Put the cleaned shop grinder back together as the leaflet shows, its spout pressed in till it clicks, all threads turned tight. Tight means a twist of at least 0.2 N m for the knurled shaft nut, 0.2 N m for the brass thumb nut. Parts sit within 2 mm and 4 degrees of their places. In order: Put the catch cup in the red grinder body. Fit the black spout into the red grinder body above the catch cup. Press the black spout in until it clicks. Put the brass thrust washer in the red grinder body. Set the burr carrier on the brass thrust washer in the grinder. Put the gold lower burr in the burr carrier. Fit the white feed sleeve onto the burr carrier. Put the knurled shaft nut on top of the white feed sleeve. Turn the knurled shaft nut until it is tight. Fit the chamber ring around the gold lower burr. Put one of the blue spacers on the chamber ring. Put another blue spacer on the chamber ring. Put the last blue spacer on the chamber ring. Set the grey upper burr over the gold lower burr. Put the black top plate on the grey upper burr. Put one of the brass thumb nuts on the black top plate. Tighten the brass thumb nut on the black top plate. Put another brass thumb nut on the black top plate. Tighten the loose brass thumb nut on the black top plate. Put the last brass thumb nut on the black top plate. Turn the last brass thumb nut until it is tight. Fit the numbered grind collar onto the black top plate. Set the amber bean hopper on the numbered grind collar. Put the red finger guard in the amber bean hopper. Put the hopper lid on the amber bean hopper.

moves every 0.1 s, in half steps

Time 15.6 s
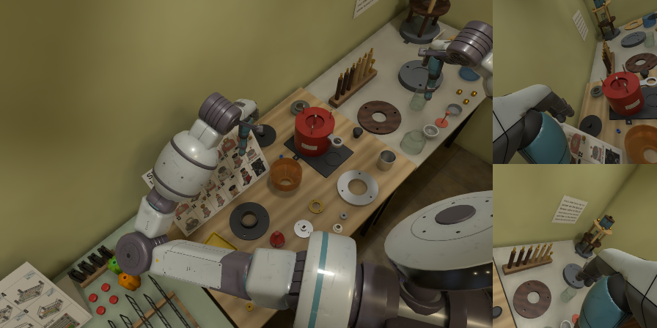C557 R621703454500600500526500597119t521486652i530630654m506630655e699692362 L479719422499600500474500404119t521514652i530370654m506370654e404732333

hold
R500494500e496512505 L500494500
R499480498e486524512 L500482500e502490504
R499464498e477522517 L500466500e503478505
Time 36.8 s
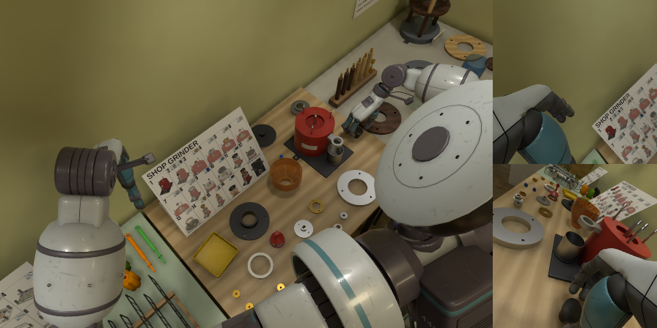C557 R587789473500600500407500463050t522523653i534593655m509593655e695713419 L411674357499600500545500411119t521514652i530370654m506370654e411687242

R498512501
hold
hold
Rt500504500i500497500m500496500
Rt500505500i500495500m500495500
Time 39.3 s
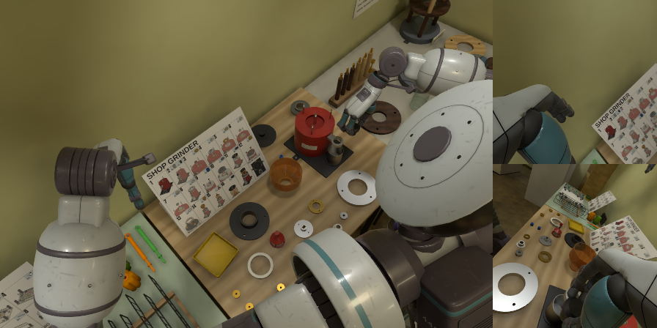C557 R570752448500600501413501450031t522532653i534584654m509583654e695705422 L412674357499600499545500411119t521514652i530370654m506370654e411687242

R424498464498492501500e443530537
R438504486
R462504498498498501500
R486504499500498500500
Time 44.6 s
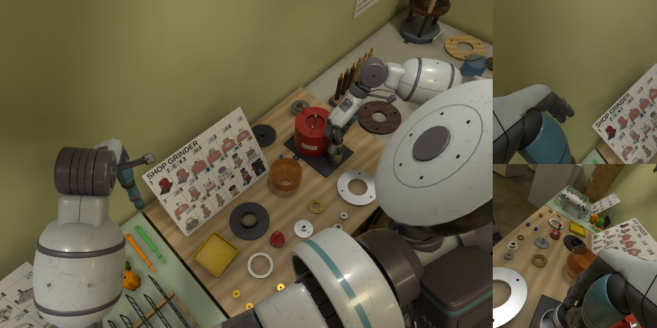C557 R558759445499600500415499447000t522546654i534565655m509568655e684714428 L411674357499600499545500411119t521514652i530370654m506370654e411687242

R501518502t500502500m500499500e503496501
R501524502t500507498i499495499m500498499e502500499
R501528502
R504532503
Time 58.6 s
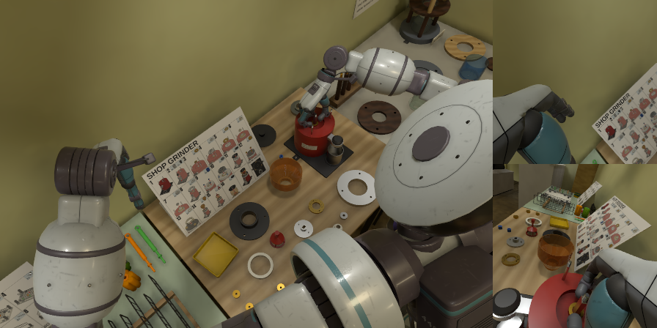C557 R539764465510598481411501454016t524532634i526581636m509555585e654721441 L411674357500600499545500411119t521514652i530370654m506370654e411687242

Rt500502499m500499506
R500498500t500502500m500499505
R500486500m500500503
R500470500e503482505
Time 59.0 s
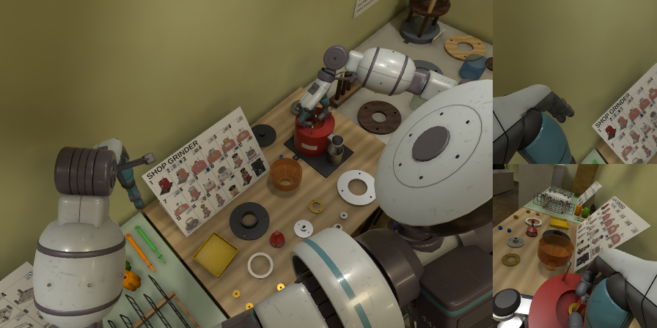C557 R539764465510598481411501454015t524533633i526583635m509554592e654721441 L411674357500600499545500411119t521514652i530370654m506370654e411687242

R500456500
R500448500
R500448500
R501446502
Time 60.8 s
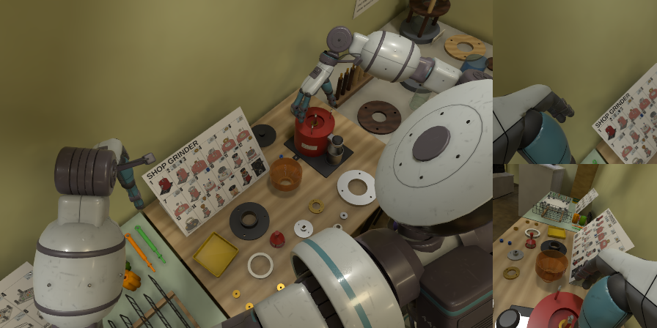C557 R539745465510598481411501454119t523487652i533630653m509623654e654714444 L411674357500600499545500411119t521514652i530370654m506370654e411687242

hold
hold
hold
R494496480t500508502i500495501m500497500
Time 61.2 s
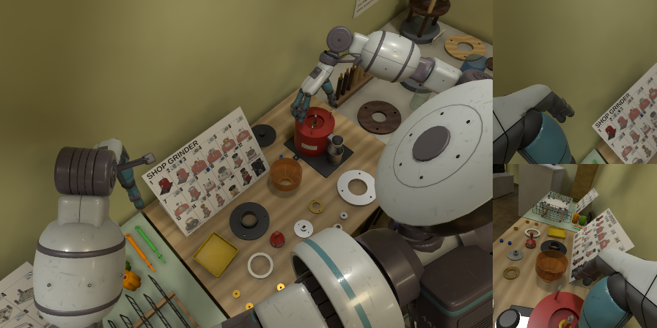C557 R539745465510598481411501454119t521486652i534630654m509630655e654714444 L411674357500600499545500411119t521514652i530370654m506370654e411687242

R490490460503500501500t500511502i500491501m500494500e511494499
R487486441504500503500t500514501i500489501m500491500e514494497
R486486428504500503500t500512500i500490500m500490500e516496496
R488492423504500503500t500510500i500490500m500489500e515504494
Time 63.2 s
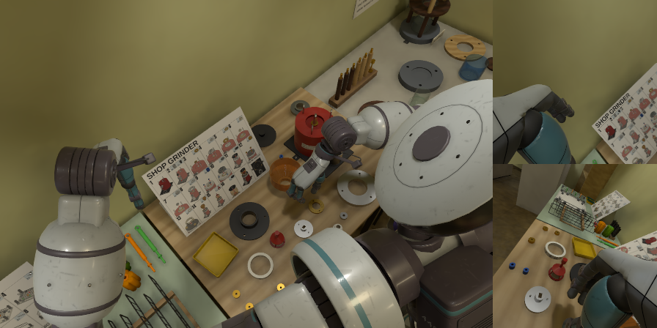C557 R525769390503600496411501455032t522532653i534584655m509584655e654732436 L411674357499600499545500411119t521514652i530370654m506370654e411687242

R487552441505500504500
R488552443505500504500
R491550446504500503500
R493542454504500503500
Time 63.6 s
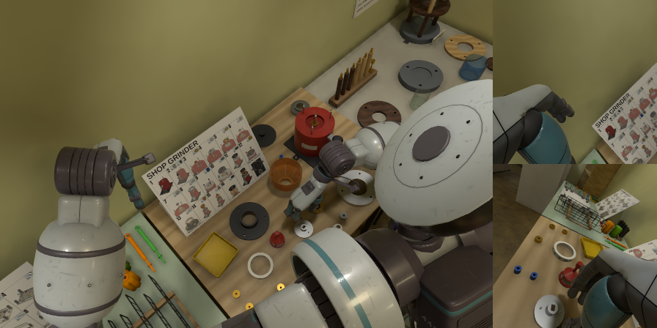C557 R522781378501600499411500455032t522532653i534584654m509584655e649742431 L411674357499600499545500411119t521514652i530370654m506370654e411687242

R494532464
R499518480
hold
hold
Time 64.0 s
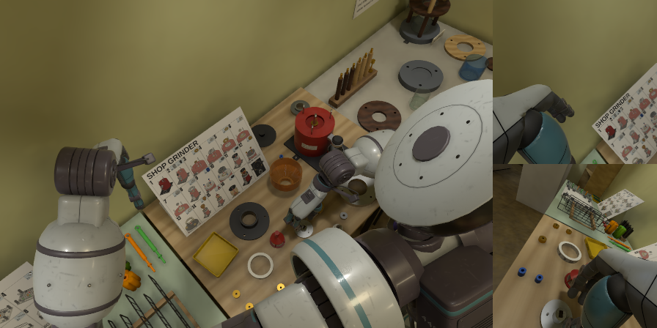C557 R522784374500600500411500455032t522532653i534584654m509584655e648746429 L411674357500600499545500411119t521514652i530370654m506370654e411687242

hold
R501514497
R503528494
R507538492e510508490
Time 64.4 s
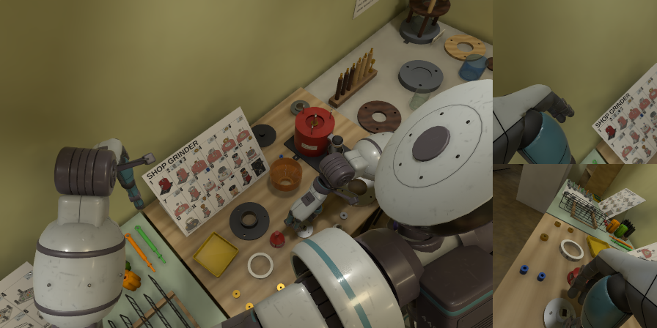C557 R522788374500600500411500455032t522532653i534584654m509584655e649748428 L411674357500600499545500411119t521514652i530370654m506370654e411687242

R506540494501498502500
R503534496
R502526499500500500500
hold
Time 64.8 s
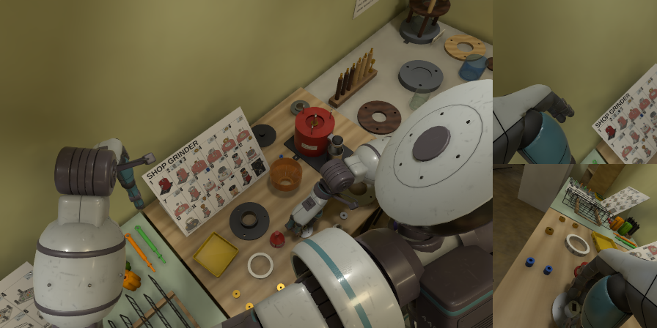C557 R523795373500600500411500454032t522532653i534584654m509584655e651749426 L411674357500600499545500411119t521514652i530370654m506370654e411687242

R499504498
hold
R500500500t500504500i500497500m500496500
Rt500506500i500496500m500495500
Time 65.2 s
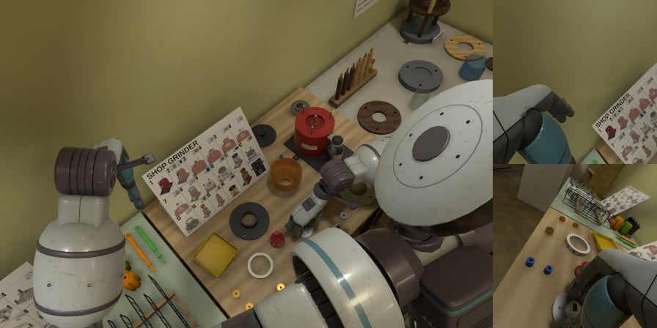C557 R523795373500600500411500454029t522533653i534583654m509582655e651749425 L411674357500600499545500411119t521514652i530370654m506370654e411687242

Ri500496500m500494500
Rt500505500i500496500m500494500
Rt500505500i500496500m500494500
Ri500496500m500494500
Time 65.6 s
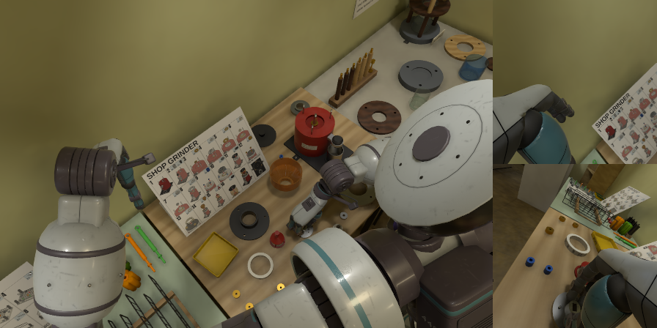C557 R523795373500600500411500454018t522539653i534578654m509576655e651749425 L411674357500600499545500411119t521514652i530370654m506370654e411687242

Rt500505500i500495500m500494500
Rt500504499i500499500m500498499
Rt501514495i499495498m500494496
Rt502524491i498491496m499490494
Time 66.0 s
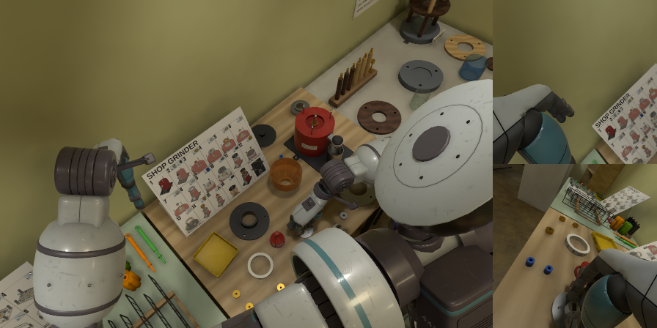C557 R523795373500600500411500454013t522541653i534577655m509573655e651749425 L411674357500600499545500411119t521514652i530370654m506370654e411687242

R500490500t502525491i498488496m499489495
R499474503i498487496m499489495
R498454513t501517495i499490497m500492497
R493438529t501515495
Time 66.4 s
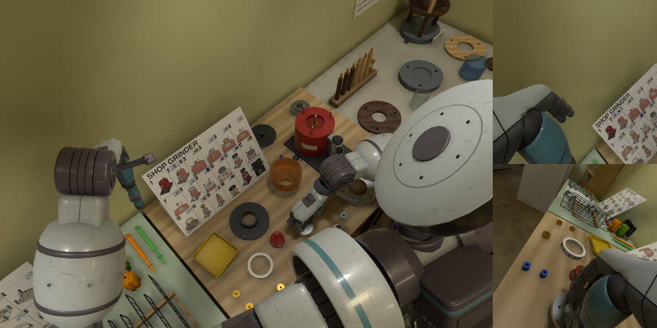C557 R523787375500600500411500454011t522543653i534577654m508573654e650747427 L411674357499600499545500411119t521514652i530370654m506370654e411687242

R492426545t501518494i498489497
R494418553t501521492i498488496m500490495
R500412559500502500500t502523492i497487496m499489495
R502412563
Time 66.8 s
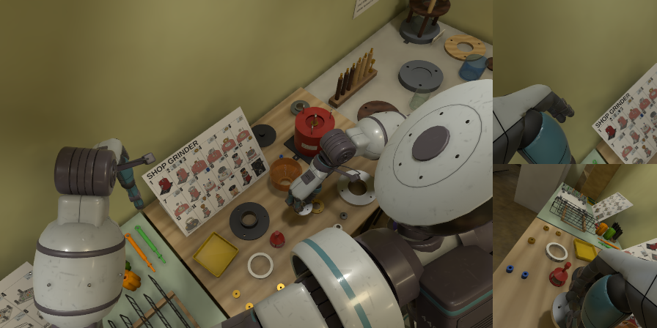C557 R522769387499600500411499455011t522543653i534577655m508573654e650737434 L411674358500600499545500411119t521514652i530370654m506370654e411687242

R506416567
R508420570501502497500m500489495
R511426576e519440524
R513430579
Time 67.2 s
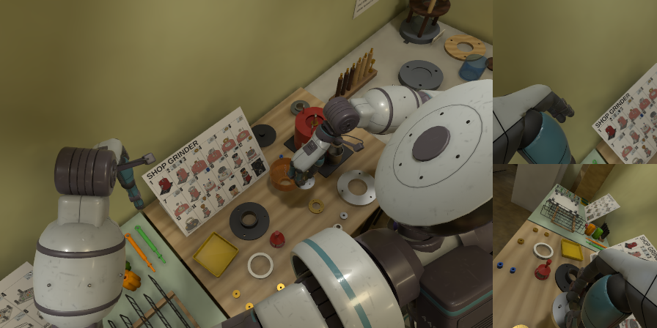C557 R525752402500600500410500456011t522543653i533577655m509572654e653725440 L411674357500600500545500411119t521514652i530370654m506370654e411687242

R517436582500502500500
R520442587
R522450592
R524460596
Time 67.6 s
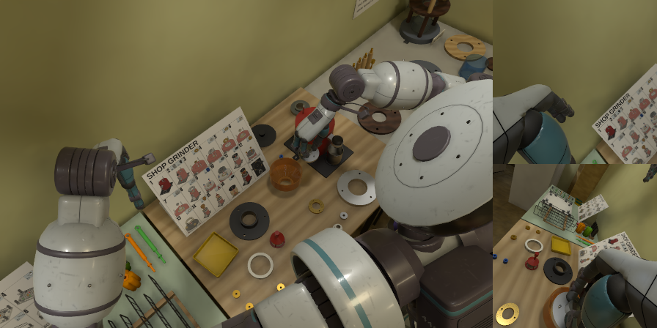C557 R529739422499600500410500457011t522543653i533577655m509572654e659715441 L411674357500600500545500411119t521514652i530370654m506370654e411687242

R526470599499502498500
R526480599
R525492602502502499500e520480499
R526502604
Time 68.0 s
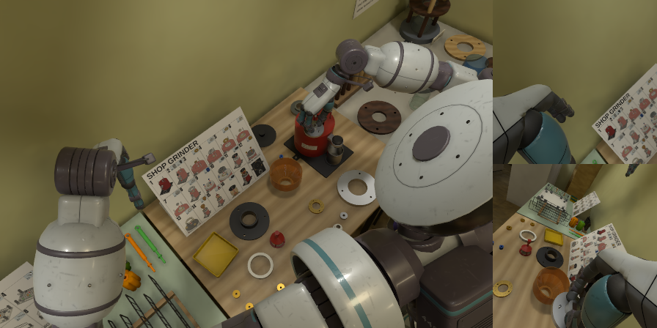C557 R535736441500600500410500457011t522543653i533577655m509572654e664711441 L411674357500600500545500411119t521514652i530370654m506370654e411687242

R524510600502502499500
R520522596
R514526581
R506522558
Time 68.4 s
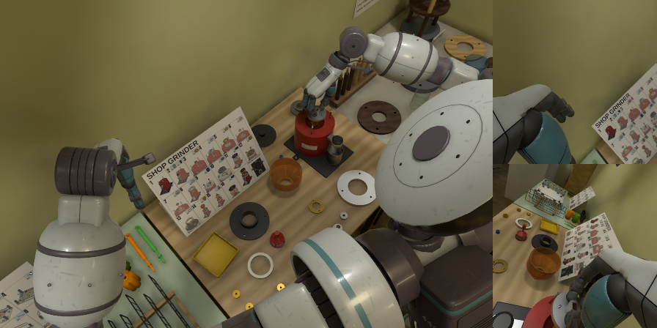C557 R540740463500600499409499458011t522543653i533577655m509572654e665711440 L411674358499600499545500411119t521514652i530370654m506370654e411687242

R502514533
R499506512
hold
hold
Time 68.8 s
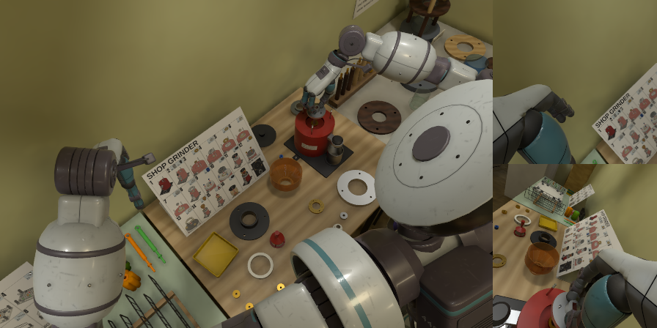C557 R540741466500600500409500458011t522543653i533577655m509572654e663712441 L411674357499600500545500411119t521514652i530370654m506370654e411687242

hold
R501506502497500504500
R502512504495498507500
R504514503
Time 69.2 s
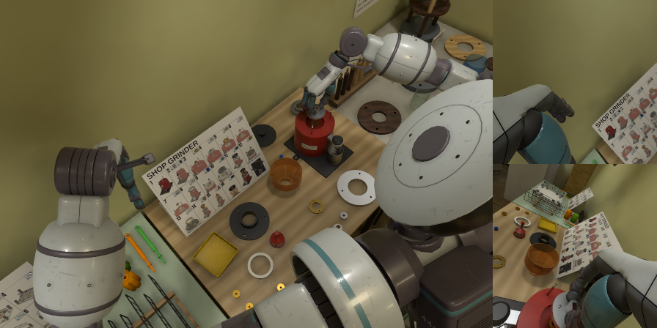C557 R540743466497600498410496457011t522543653i533577655m509572654e664713440 L411674357500600499545500411119t521514652i530370654m506370654e411687242

R503512501
R500512500498500501500
R500516500
R500518500t501523492i498486495m500490496
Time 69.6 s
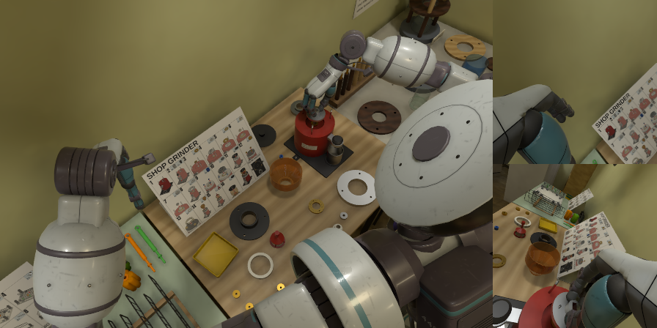C557 R540746466496600497410495457011t522543653i533577655m509572654e665714439 L411674357500600500545500411119t521514652i530370654m506370654e411687242

R500520500e502500499
R500522500
R500522500
R501522497
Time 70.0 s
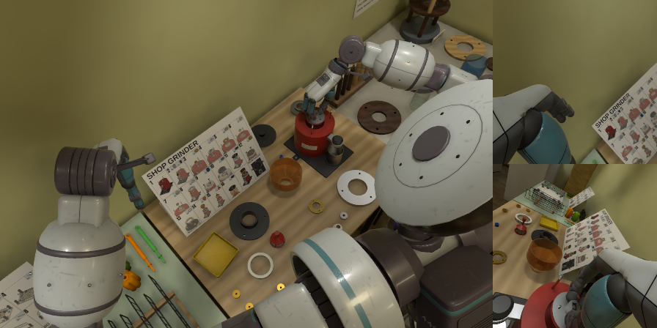C557 R540751466496600497410495457011t522543653i534576654m509573655e665715439 L411674357500600499545500411119t521514652i530370654m506370654e411687242

R501520497
R501522497
R500524500
R500522500
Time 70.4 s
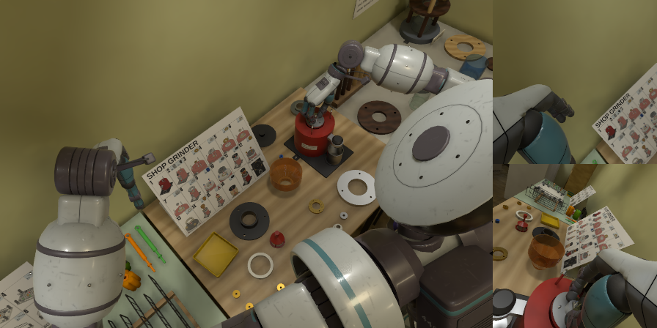C557 R540756466496600497410495458011t522543653i534576654m509573655e665717438 L411674357500600499545500411119t521514652i530370654m506370654e411687242

R501518497
R501510497
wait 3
Rt501512497i499493498m499495498
Rt500501500i500499500m500499500
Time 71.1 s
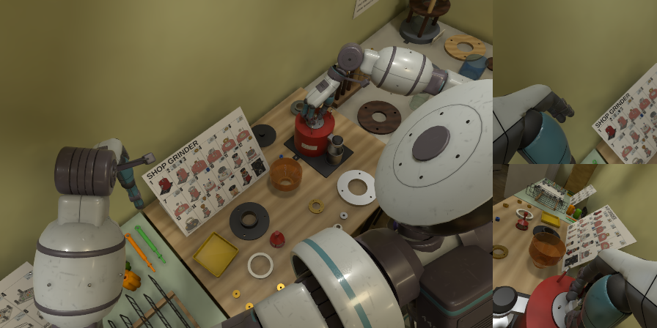C557 R540758466496600497410495458012t522542653i534576655m509573655e665718437 L411674358500600499545500411119t521514652i530370654m506370654e411687242

Rt500499500i500501500m500501500
hold
Rt500500499i500501500m500501500
Rt500499500i500501500m500502500
Rt500495500i500505500m500506500
R500500500t500492500i500507500m501510500
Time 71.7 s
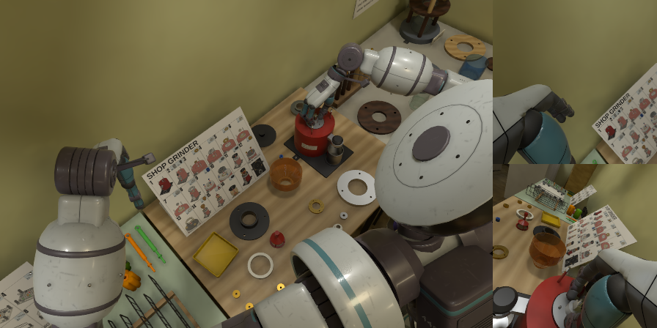C557 R540758466496600497410495458021t521538653i534581655m509578655e665718437 L411674357500600499545500411119t521514652i530370654m506370654e411687242

Ri500505500m500510499
Rt500494500i500501500m500504500
Rt500498500i500498500m500499500
Rt500501500
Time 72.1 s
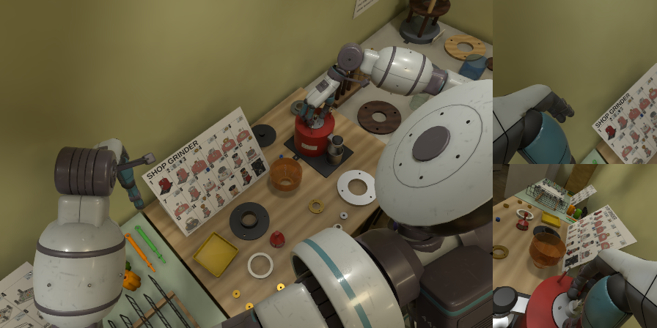C557 R540758466496600497410495457031t521532653i534583655m509584655e665718437 L411674357500600499545500411119t521514652i530370654m506370654e411687242

R500492500
R500478500
R500462500
R500450500
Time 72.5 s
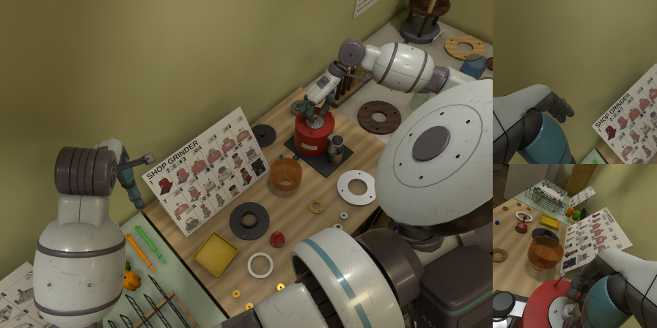C557 R540753466496600497410495457029t521533653i534582655m509583654e665717438 L411674357500600499545500411119t521514652i530370654m506370654e411687242

R500450500e499476510
R500460500
R501472502
hold
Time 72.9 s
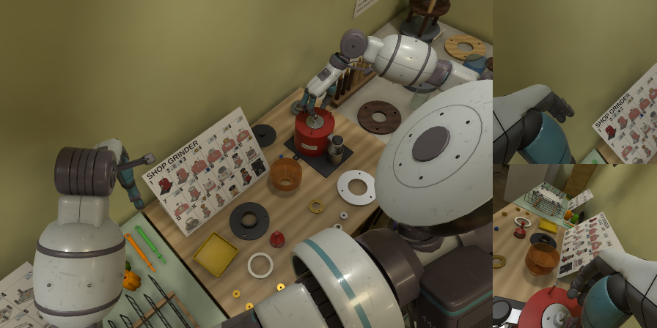C557 R540744466496600497410495457029t521533653i534582655m509583654e665713440 L411674357500600499545500411119t521514652i530370654m506370654e411687242

hold
hold
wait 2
Rt500495502i499507502m499495497
Rt499481503i496522503m498481483
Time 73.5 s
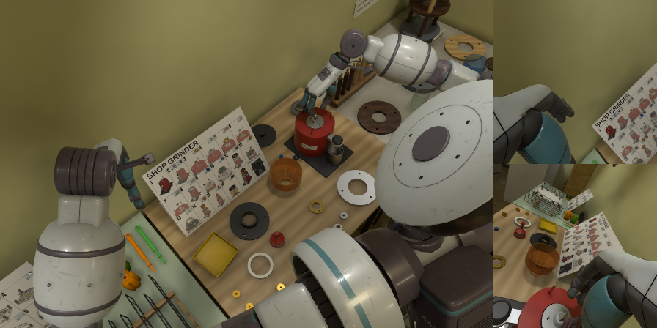C557 R541744466496600497410495457032t521530654i534587656m509579652e665713440 L411674357500600499545500411119t521514652i530370654m506370654e411687242

Rt500467502i493536501m498475463
Rt501464498i490537496m500478452
Rt501471496i493525495m501492460
Ri494511496m501498478
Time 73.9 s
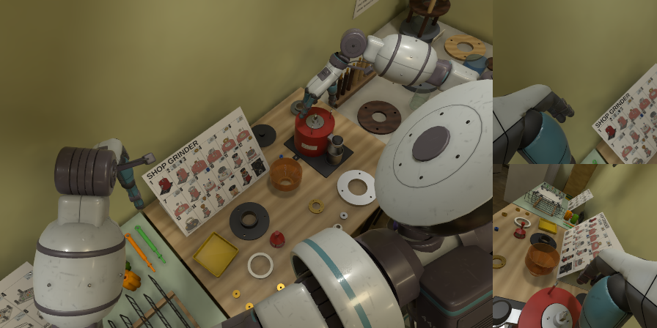C557 R541744466496600497410495457079t522491653i524627654m508554599e665713440 L411674357500600499545500411119t521514652i530370654m506370654e411687242

Rm501500491
Rm500500496
R501498497t500506501i500499500
R506492486t499510501i500495501m500500499
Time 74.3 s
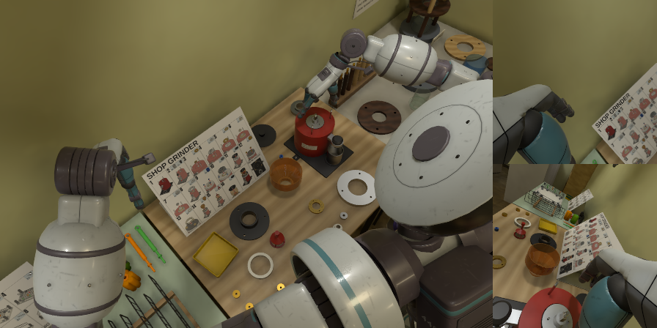C557 R541744465496600497410495457081t522490653i521628653m508555593e665713440 L411674357500600499545500411119t521514652i530370654m506370654e411687242

R511488469t499512501i500492502
R511492444t500511500i500491501
R503502421497502499500t500511500i500490501
R496512409494506497500t500511500i500490500
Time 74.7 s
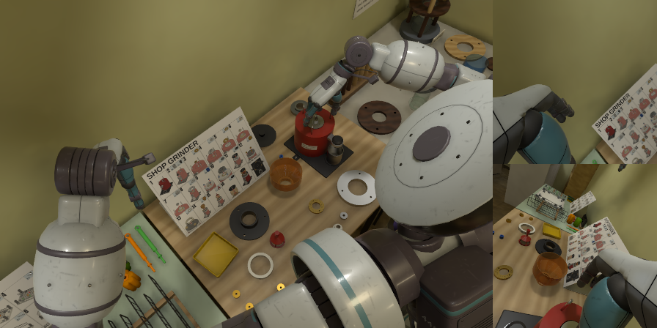C557 R542743452497600496409496459060t521505653i521616655m509554593e670713437 L411674357500600500545500411119t521514652i530370654m506370654e411687242

R494520408489510492500t500509499i500490500e511506492
R492524409486512491500t501510493i500489500e508504494
R492530409485512492500t501509490i500489494e505510493
R493534411485512492500t500503494i501489488
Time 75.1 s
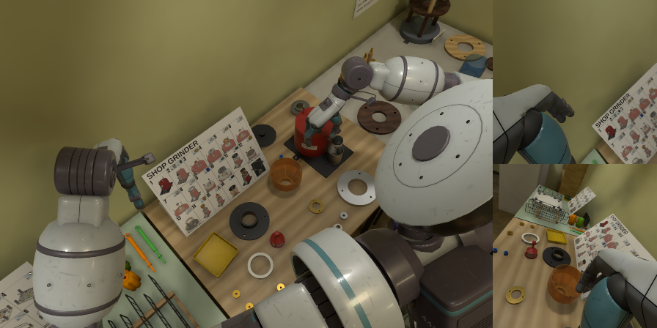C557 R540749431503599487405498467039t522518645i522601651m509554593e672714435 L411674357500600499545500411119t521514652i530370654m506370654e411687242

R494538412485512492500i501496493
R496540416484512495500t501501496i501499496
R497548418484512495500t501505492i502496492
R498556424488510495500t498502496i500499497
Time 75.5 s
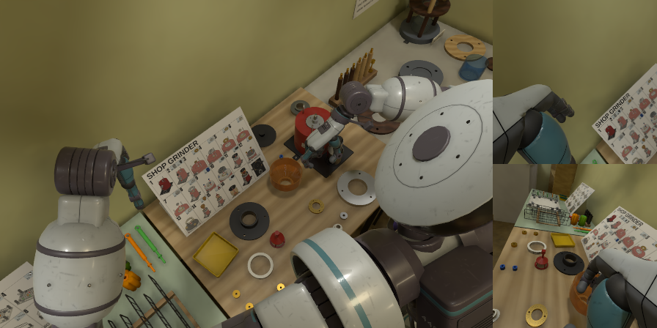C557 R539759413506597475403500476034t523521640i524595641m509554593e672720433 L411674357500600499545500411119t521514652i530370654m506370654e411687242

R499564430491508496500t500500499
R503576442t500498502e508530482
R505582454497502499500t501499501
R506584469
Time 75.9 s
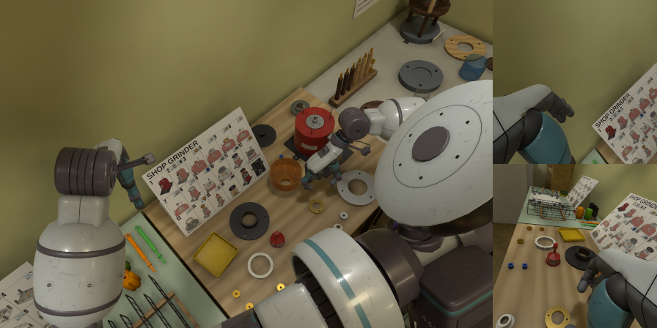C557 R539776401507596472402501479036t523519641i523597642m509554593e673727429 L411674357500600500545500411119t521514652i530370654m506370654e411687242

R504582482
R504568491
R503546496
R502522499501500502500
